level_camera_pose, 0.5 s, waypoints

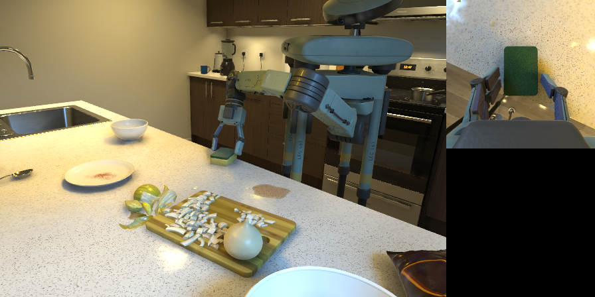R 13 372 1068, -18 89 -42, -92 0 39, 78. Camera 411, 0 33 94, 100 -1 0
R503593517482589458408500539078

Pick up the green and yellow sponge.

R503596516482589458408500539078
